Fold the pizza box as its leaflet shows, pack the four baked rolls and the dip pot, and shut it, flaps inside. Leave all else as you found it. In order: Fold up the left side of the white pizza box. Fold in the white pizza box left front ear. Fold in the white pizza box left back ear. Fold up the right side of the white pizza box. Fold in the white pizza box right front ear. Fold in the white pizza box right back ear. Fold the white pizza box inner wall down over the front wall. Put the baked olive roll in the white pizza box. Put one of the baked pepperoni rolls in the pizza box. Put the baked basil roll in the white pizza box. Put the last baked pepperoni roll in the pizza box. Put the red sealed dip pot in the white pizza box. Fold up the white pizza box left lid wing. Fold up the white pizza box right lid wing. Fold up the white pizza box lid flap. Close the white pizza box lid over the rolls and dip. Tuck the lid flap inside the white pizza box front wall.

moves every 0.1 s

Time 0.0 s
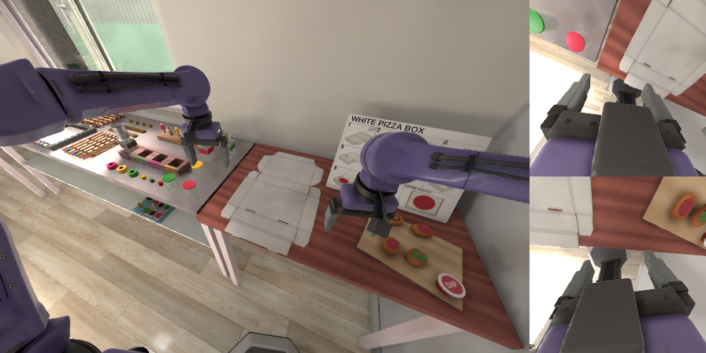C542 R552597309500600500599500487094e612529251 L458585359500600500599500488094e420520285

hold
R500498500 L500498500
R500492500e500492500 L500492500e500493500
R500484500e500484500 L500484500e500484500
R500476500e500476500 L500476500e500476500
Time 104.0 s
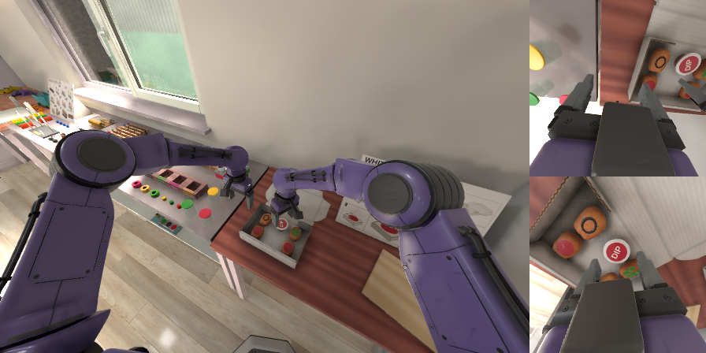C542 R519651353500600500585500553067e553545293 L477640366501600499586499449083e434545309

R556496480500547500500 L572516500
R565497475499557500500 L563512499500503498500
R569497474499561499497 L555509499500503498500
R566497475499558499500 L551508499
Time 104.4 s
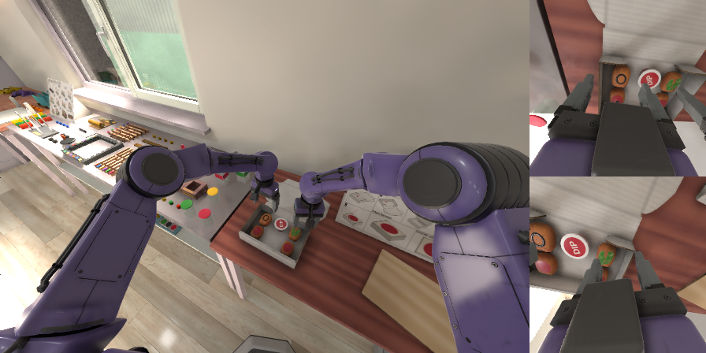C542 R542649344500600500599500487061e558534287 L504645365503600498583497445083e450554311

R553499480499546499497 L545507500500502499500
R537500486500532500500 L539506501500501499500
R520500493500517500497 L527504501500501499500
L517502500500501499500
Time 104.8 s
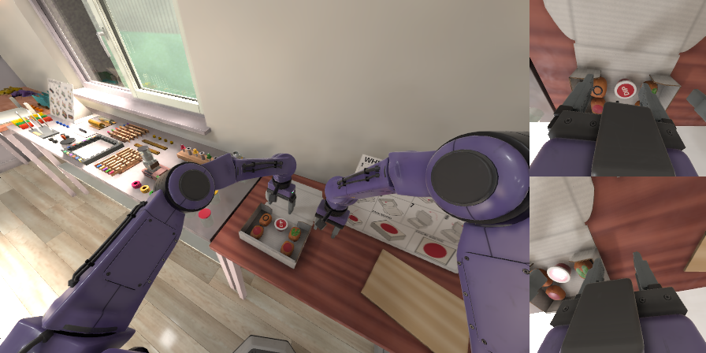C542 R557649338499600500582501443055e561530284 L518648365503600497582496443083e462562310

R501500499499501499497 L507500500
R499500500
R499500500500500500497
hold
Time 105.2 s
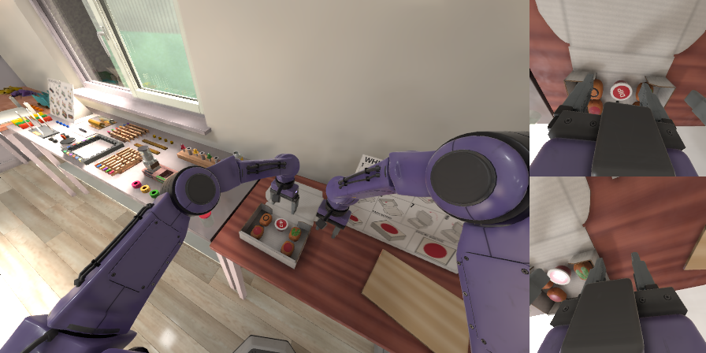C542 R558649338500600500582500442049e561530284 L521648365504600497582495443083e464564310

hold
B501500500
B509500503
B523500509
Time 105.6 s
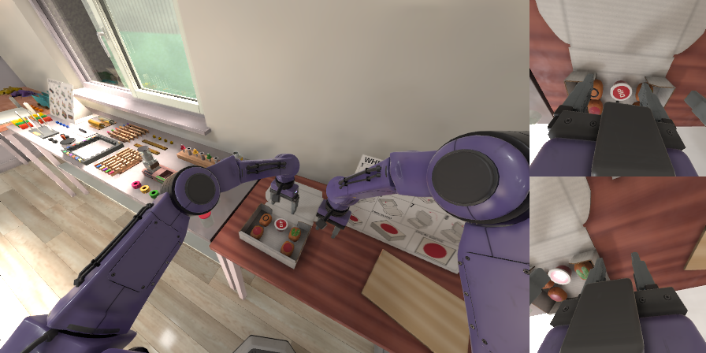C542 R558648339500600500582500442049e561530285 L521648366504600498582495443083e464564311

B539501517
B550501524
B555502526
L498502502 B553502523
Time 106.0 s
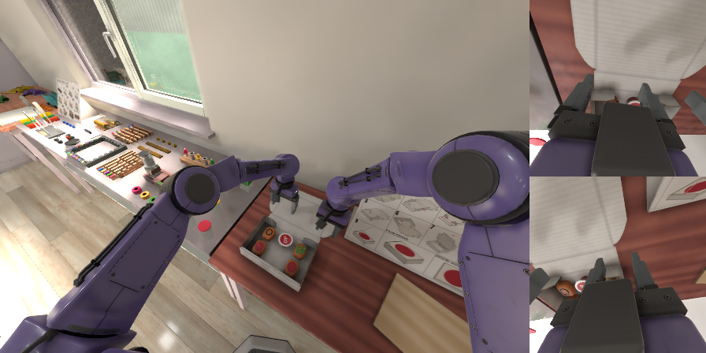C542 R558649338500600500582500442049e561530283 L520648365504600497582495443083e464563309

B545501519
L500497496 B530501511
B513501506
hold
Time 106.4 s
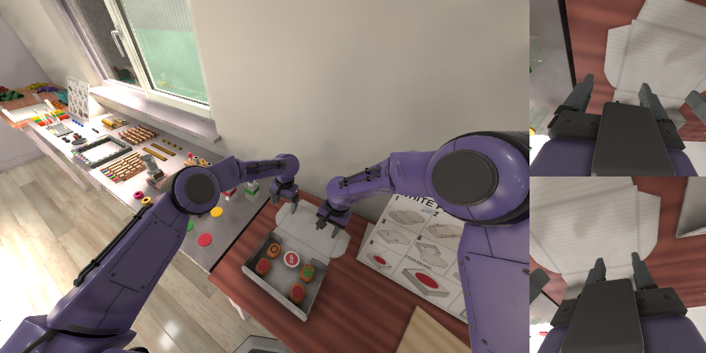C542 R558649338500600499582500442049e561530282 L520648365504600497582495443083e463563308

hold
hold
hold
hold
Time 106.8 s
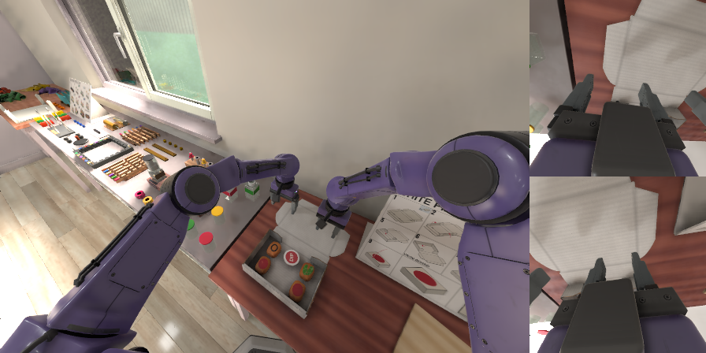C542 R558648338500600500582500442049e561530284 L521648365504600497582495443083e464564310

hold
hold
hold
R500511499 L500509499 B500500500
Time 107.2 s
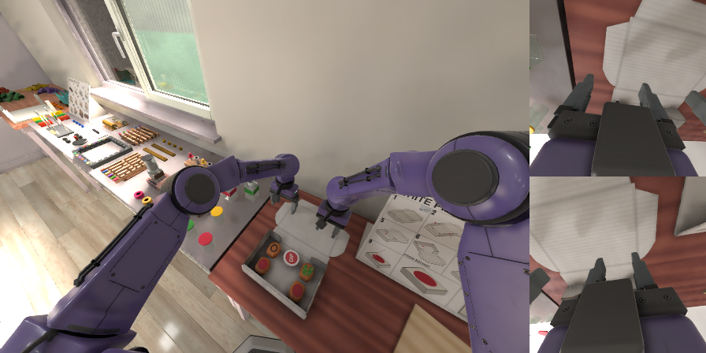C542 R558648338500600500582500442049e561530284 L521648365504600497582495443083e464564310

R501524499 L501520499
R502535499 L501529499
R502536499 L501530499
R501532499 L501527499
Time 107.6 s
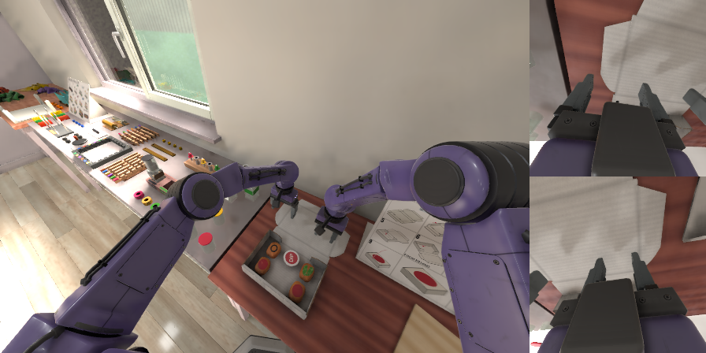C542 R558657338500600500582500442049e561536288 L521655365504600497582495443083e465569310

R500526499 L500524499
R500519499 L501519499
R500514500 L501515499
R500513500 L502510500
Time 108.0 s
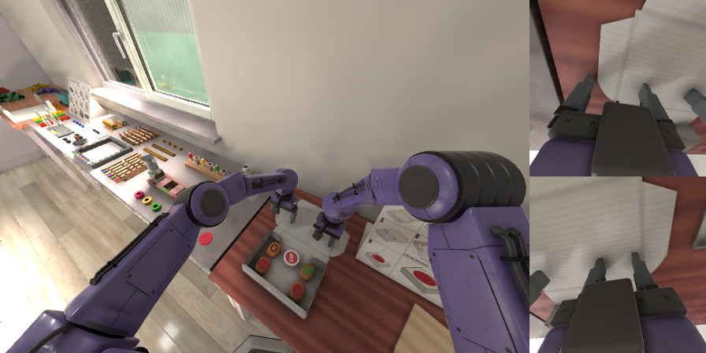C542 R559665339500600501582500442049e561541292 L521664365504600497582495442083e468575311

L503508501
L506505500
L508503497
L508501497
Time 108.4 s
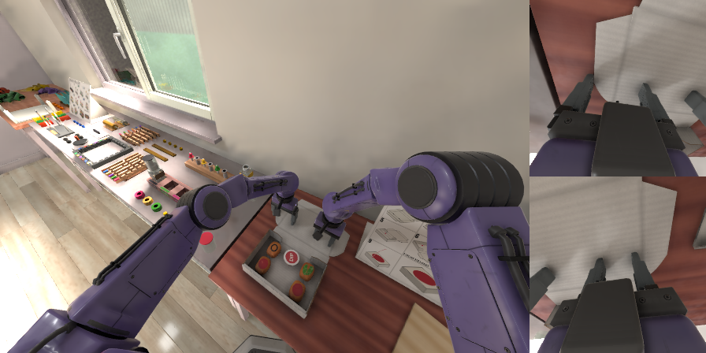C542 R559665339500600501582500442049e561541292 L522665364504600498582496443084e469576311

L508500497
L508497497499501499500
L508495497
L508492497498501498500
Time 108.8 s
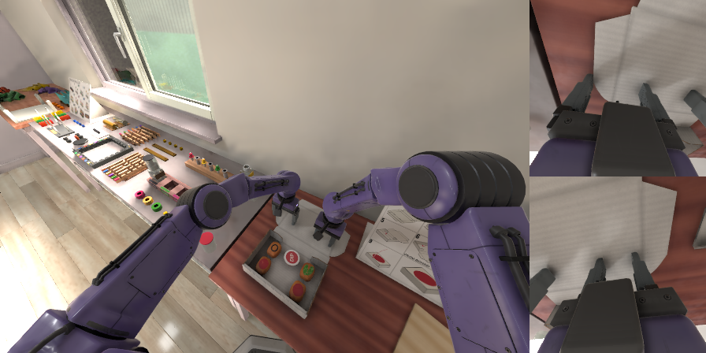C542 R559665339500600501582500442049e562541292 L523664364503600499582497442085e469574310

L509490496497500497500
L511486495496500495500
L514484493495500494500
L517484491495501494500
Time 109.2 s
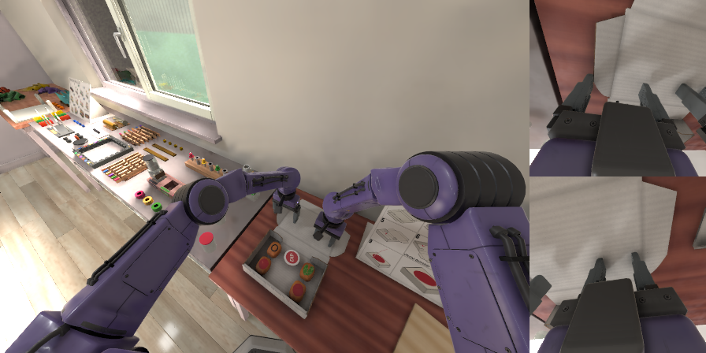C542 R559665339500600501582500442049e562541292 L524659363507600496582493443084e468571311

L519486489495501494500
L521492488495501494500
L522497488494500493500
L521503488494500493500
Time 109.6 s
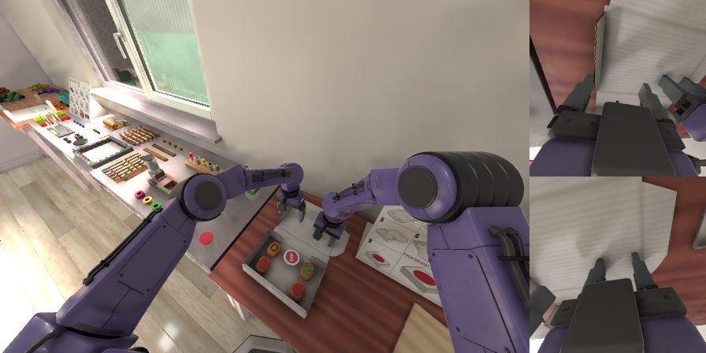C542 R559665339500600501582500442049e562541293 L530654360512599492581485443084e467568311

L520508489494500493500
L517514491495501493500
L514519493495501494500
L509520497496501496503
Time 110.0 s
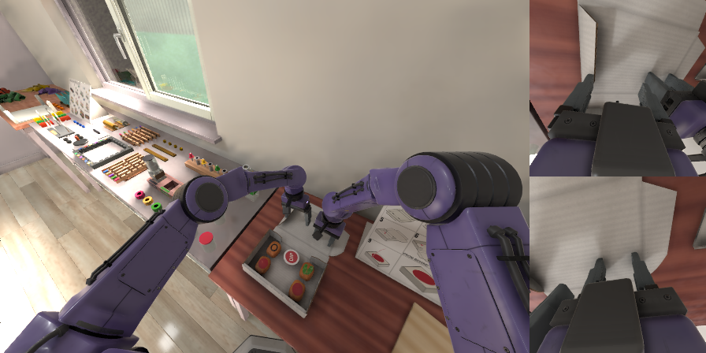C542 R559665340500600501582500442049e561541293 L536655355520597488579477444083e468571311

L504519500497500498503
L503517502
L502516501
hold
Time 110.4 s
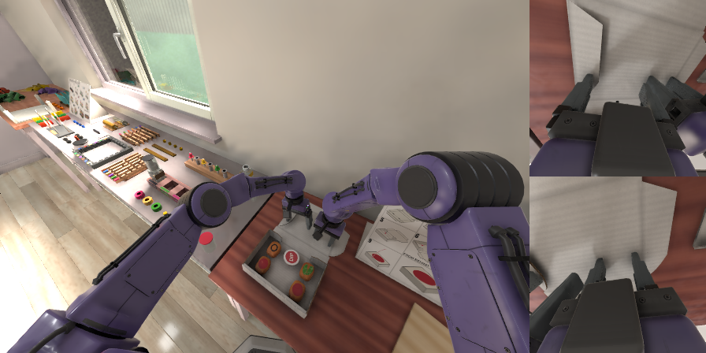C542 R559665339500600501582500442049e561541293 L537661354521597486579474444085e469575311

L500507502
L498497504
L496489505e493491503
L492482508501500502500e492486504
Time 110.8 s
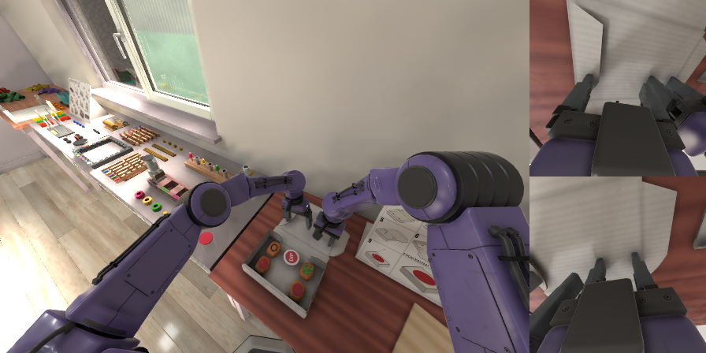C542 R559665339500600501582500442049e561541293 L536659355521597486579475444086e468574311

L490481510503500505500
L490481510503500505500
R500511500 L492484509503500505500
R500502500 L494493508505500509500
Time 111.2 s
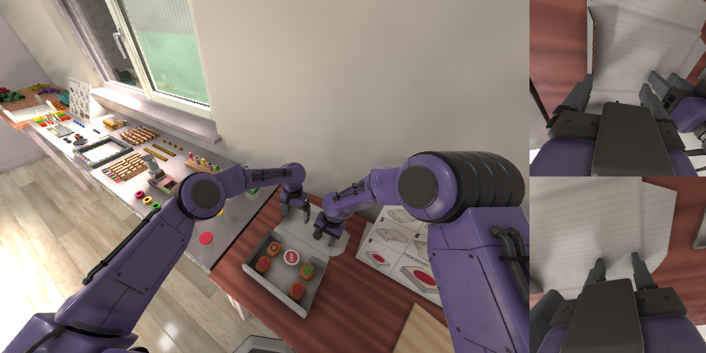C542 R559665339500600501582500442049e561541292 L533652357516598490580481443086e466567311

R500492500 L495504506508500513476
R502486499 L498513503509500513500
R505482497501500500508 L498517500507500509464
R513486491501500501500 L499522498504500505500
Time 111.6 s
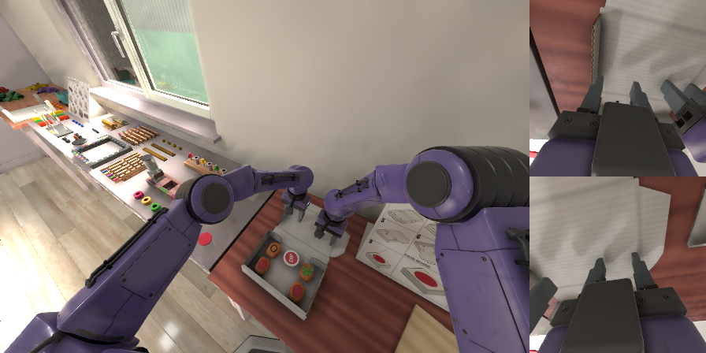C542 R559661337500600500582500442051e561537289 L531655357502600499582498442050e471566307

R521491488502500502520 L499527499
R527496488502500503500 L500528501
R526499488502500503514 L500526502
R518500492 L501520500
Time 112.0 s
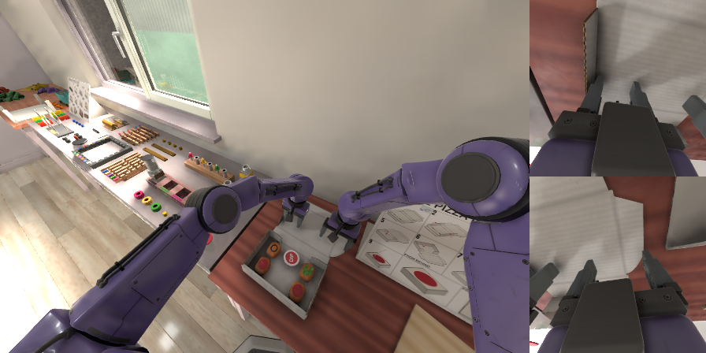C542 R566658334497600503582504442084e570533286 L531663357500600500582500442050e474573306

L500514499
hold
hold
hold
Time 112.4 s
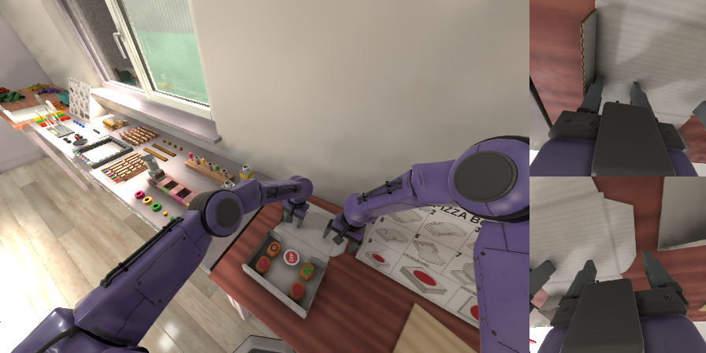C542 R570658333496600504582505442085e572533286 L531665359500600501582500442050e475575307

hold
hold
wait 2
R501502503
R501502504
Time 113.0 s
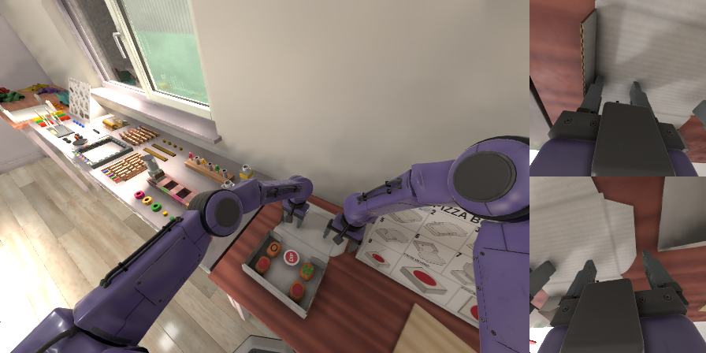C542 R570658333496600504582505442085e572533286 L531665359500600501582500442050e475575307

hold
hold
hold
R501508502
R500514502499500501500
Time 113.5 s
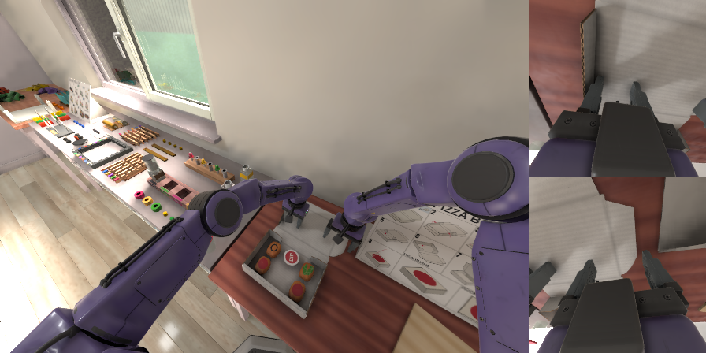C542 R570659333496600504582505442085e572534287 L531665359500600501582500442050e475575307

R500518502
R499517502
R499513502
R498509503
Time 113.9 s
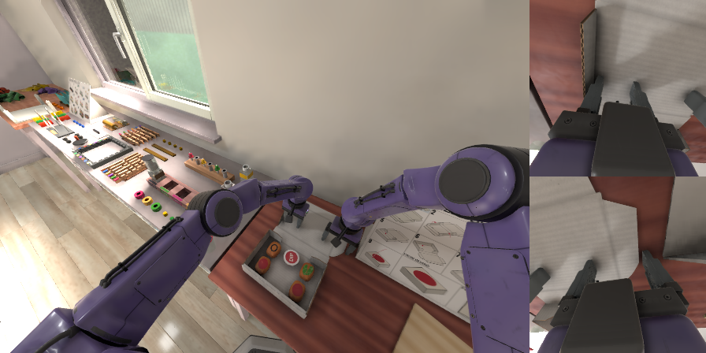C542 R569665333495600503582505442085e572538289 L531665359500600501582500442050e475575307

R495504506
R492504508
R491504509
R493503508
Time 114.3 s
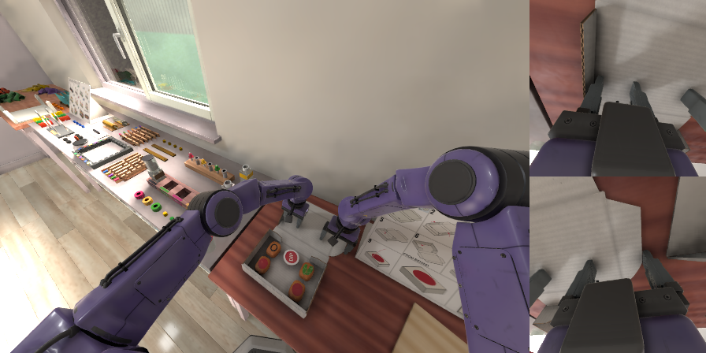C542 R568665334497600502581504442086e570539291 L531665359500600501582500442050e475575307

R494500506501500502500
R494496506
R493492507502500503500
R492489508503500504500
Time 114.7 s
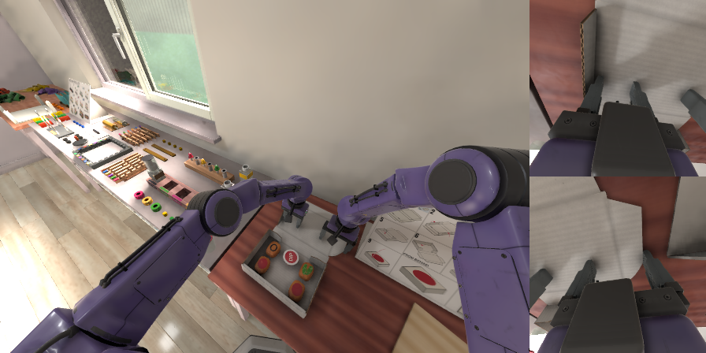C542 R567664335497600502581504442086e569538290 L530665359500600501582501442050e474575307

R490485509503500505500 L500511498
R489483510504500506500
R485482512504500506500
R482484514505500507500
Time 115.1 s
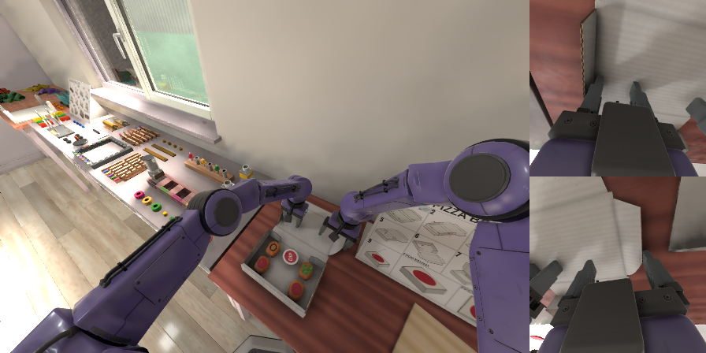C542 R566658336492600505581509442086e572534287 L530665359500600501582501442050e474575308

R480490516505499507500
R479496517505499508500
R479504517505499508500
R480510516505500508500
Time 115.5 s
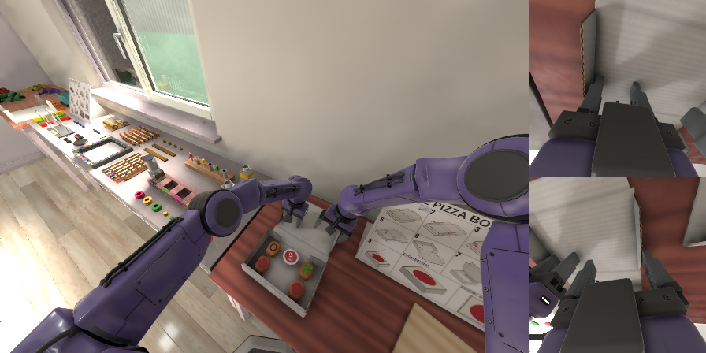C542 R560653341487599510580517443085e574533286 L531665360500600502582501442050e475575308

R483517514505500508500
R488522511504500507500
R494523506
R498521503501499504500
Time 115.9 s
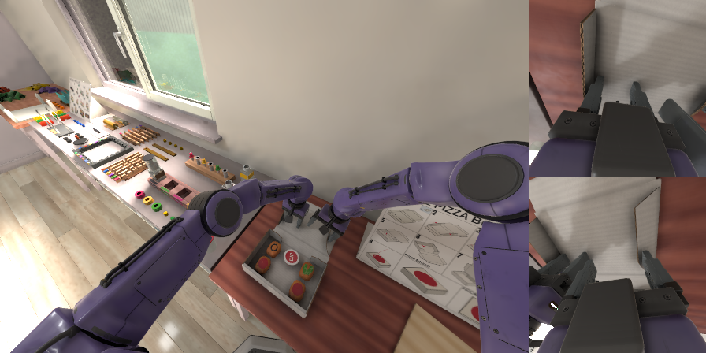C542 R555658344481597514579524443085e576537288 L531665359500600501582500442050e475575307

R499515503 L502511497
R499515502
L501511497
R501507501
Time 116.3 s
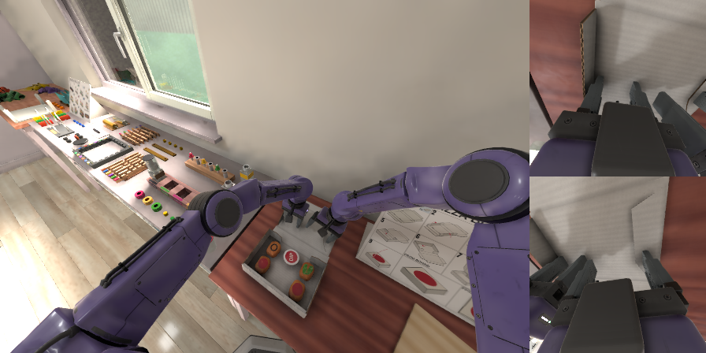C542 R554661345480597515579525444085e577540290 L531665359500600501582500442050e476575307

R503500500
R505491498500500501500
R509484495499500499500
R512480493497500496500
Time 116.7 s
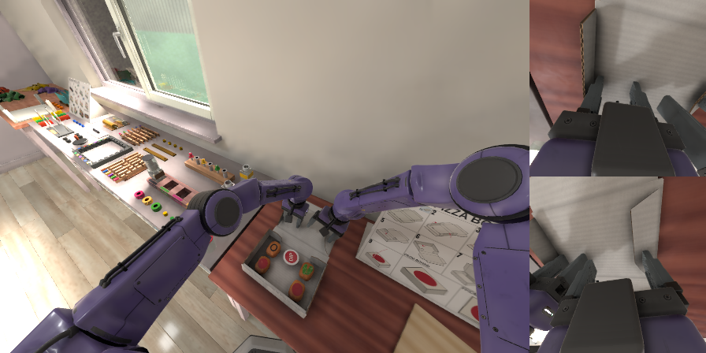C542 R555658343480597514579525444085e577537288 L531665359500600501582500442050e475575307

R512481494496500496500
R511482496497499496500
R511489502498491496500
R513496508498479495500
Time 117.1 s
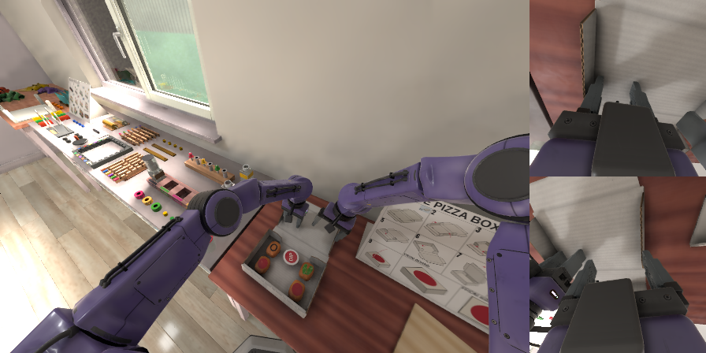C542 R559651341485598510582518445085e575532285 L531665359500600501582500442050e475575307

R517503518499464494500
R520505524499452494500
R522506526499448495500
R521507526500449495500
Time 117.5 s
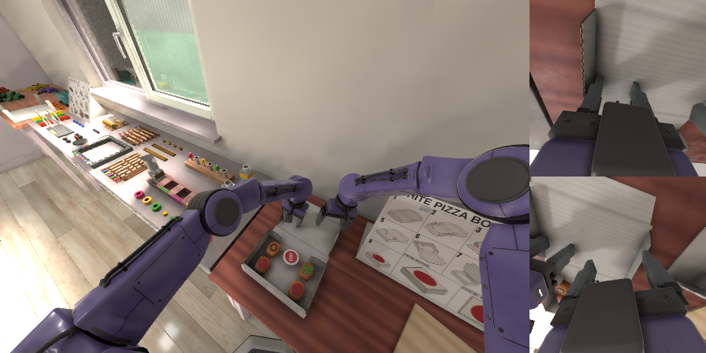C542 R564652347488599503598512486085e581539288 L531665359500600501582500442050e475575307

R517509526500451496500
R513511527501451497500
R510513528501452498500
R507514527501455499500
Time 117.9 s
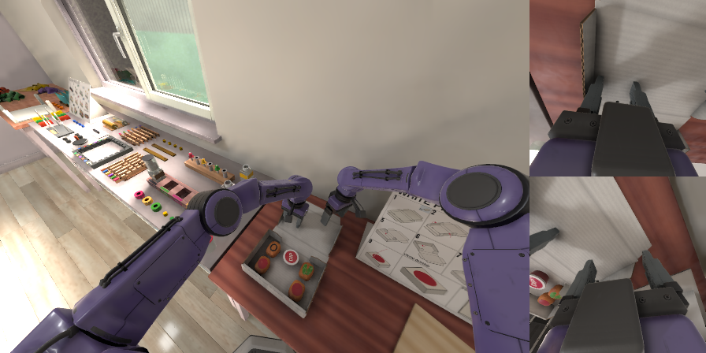C542 R571655357494600497584507554085e584551293 L531665359500600501582500442050e475575307

R504513522501464499500
R502510516501474499500
R501506509500486499500
R501503505500494500500
